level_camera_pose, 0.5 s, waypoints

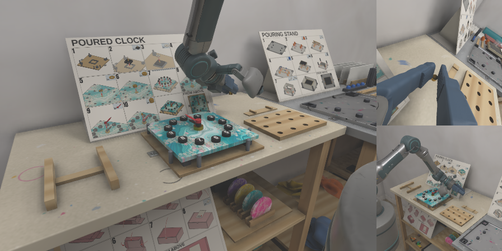R 151 203 790, 57 48 66, 80 -14 -58, 11. Base. Camera 280, -1 39 92, 100 2 0
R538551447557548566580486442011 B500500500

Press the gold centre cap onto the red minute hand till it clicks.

R514549406582547531544483412000
